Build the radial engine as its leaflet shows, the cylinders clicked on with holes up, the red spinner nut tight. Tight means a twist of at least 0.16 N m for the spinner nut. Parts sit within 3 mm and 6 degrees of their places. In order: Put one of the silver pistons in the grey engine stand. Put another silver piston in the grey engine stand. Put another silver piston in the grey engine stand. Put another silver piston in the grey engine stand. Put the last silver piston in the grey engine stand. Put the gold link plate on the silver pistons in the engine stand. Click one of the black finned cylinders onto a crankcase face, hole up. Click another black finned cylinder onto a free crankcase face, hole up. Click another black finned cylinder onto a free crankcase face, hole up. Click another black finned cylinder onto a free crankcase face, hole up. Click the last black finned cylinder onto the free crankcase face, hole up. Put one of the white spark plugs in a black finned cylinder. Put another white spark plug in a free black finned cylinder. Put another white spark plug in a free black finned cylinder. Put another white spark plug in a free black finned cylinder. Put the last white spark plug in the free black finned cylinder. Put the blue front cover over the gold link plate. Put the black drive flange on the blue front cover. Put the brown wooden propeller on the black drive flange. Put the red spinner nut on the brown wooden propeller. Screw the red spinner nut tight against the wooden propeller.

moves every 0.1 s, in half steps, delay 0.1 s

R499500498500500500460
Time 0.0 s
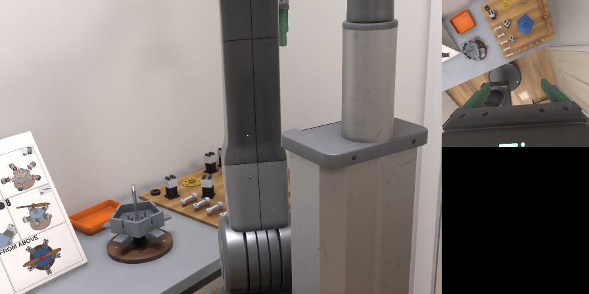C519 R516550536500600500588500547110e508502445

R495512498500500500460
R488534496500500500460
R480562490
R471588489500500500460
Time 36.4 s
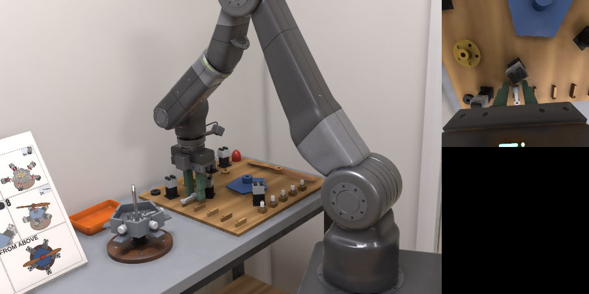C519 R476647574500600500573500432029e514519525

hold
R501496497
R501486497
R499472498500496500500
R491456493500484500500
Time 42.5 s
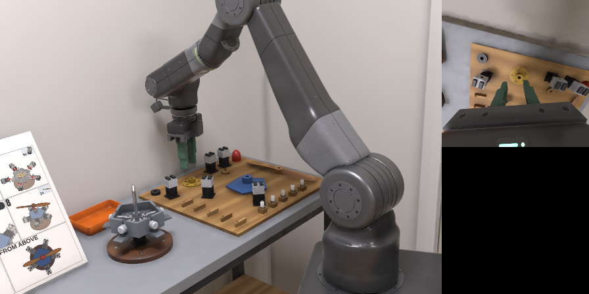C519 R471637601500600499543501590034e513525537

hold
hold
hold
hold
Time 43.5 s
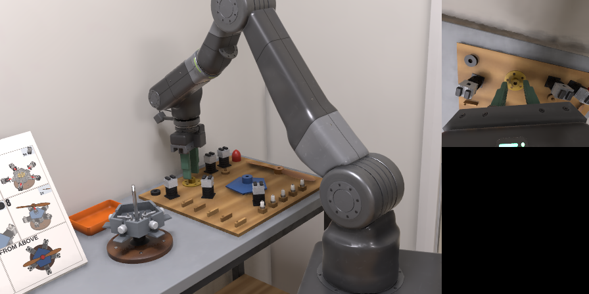C519 R472645602500600500543500590034e510528541

hold
hold
hold
hold
R499494498
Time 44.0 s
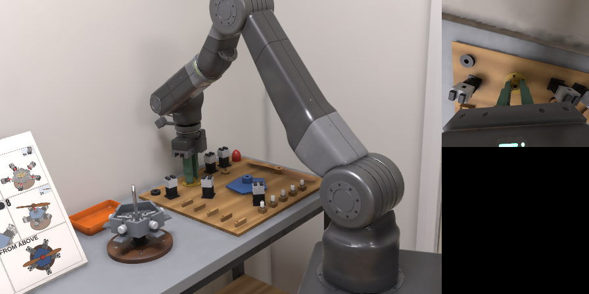C519 R472647602500600500542500591018e510529541

R501474496
R498452490
R494434472500498500500
R487426454499494498500
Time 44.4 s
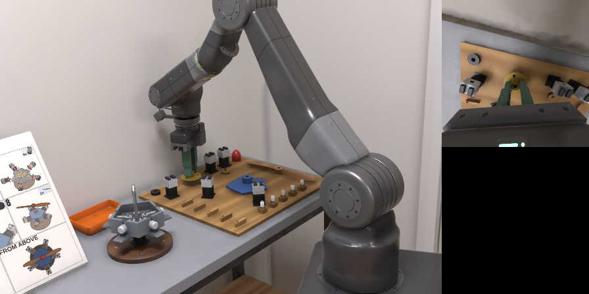C519 R472641601499600500542500591018e511527539

R480428433500492500500
R476434415500492500500
R472442399500492500500
R469448390500490500500
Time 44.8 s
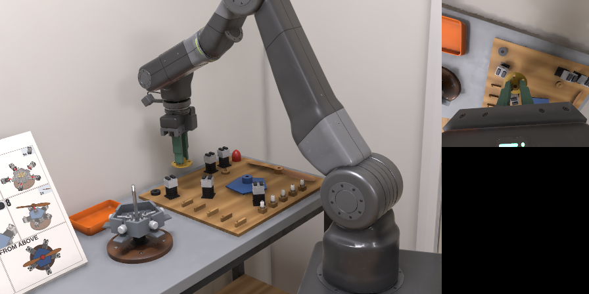C519 R467626586500600500537500593018e516518527

R467452384500488500500
R465454381498488501500
R465454379498490501500
R465456379498490501500
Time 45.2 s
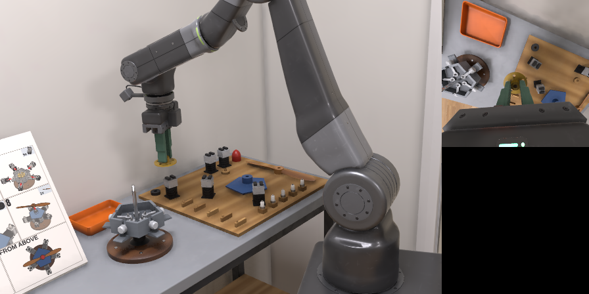C519 R460616561500600500529500596018e521512512

R465460381498488501500
R467464384497488499500
R469474392500490500500
R471488402500492500500
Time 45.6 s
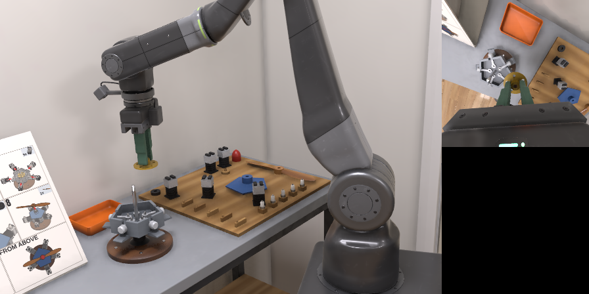C519 R452608536500600500521500598018e526508501

R478508427498492501500
R486522454
R494520479
hold
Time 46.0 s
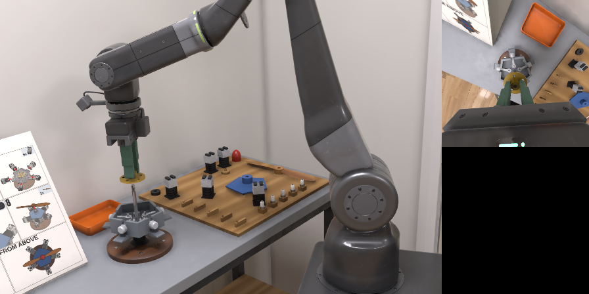C519 R448610523500600500517500599018e525508495

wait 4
R503500501
hold
hold
hold
